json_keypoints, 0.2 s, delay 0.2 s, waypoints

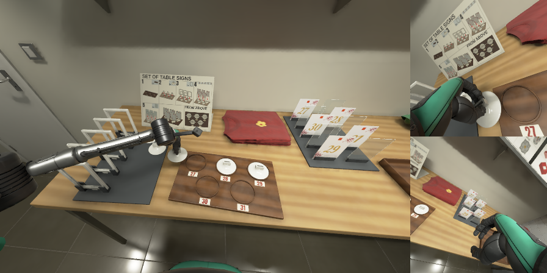R 239 -471 455, 1 0 -100, 98 -21 1, 22, tips 15 28 124, 24 65 125, 6 65 125, -10 40 66, -21 39 59. L 509 161 95, 0 1 -100, -98 -21 -1, 8, tips 16 -35 125, 24 -59 125, 7 -58 126, -10 -42 56, -22 -42 51. Base. Head 4 41. Camera 98 6 566, 73 6 -68, 8 -100 0
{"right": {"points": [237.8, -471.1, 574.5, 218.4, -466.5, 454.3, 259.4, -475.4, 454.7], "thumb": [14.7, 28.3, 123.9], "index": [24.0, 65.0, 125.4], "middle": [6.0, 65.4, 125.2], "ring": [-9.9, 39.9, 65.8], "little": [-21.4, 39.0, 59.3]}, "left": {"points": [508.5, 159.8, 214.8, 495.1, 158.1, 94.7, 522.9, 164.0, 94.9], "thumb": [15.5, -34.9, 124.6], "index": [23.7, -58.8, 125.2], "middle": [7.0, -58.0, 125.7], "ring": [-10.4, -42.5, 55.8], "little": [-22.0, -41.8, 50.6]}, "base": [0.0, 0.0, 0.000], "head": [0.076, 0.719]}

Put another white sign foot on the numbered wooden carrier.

{"right": {"points": [239.0, -471.1, 574.7, 218.9, -466.6, 454.7, 260.1, -475.5, 454.8], "thumb": [14.7, 28.1, 124.0], "index": [24.2, 65.0, 125.6], "middle": [6.0, 65.6, 125.2], "little": [-20.8, 38.9, 58.8]}, "left": {"points": [509.9, 103.3, 205.9, 499.6, 104.4, 85.9, 519.6, 103.1, 85.9], "thumb": [17.4, -52.9, 117.9], "index": [22.6, -50.3, 122.5], "middle": [5.5, -48.3, 120.8], "ring": [-10.2, -42.3, 56.0], "little": [-21.3, -41.0, 51.0]}, "base": [0.4, 0.4, -0.001]}
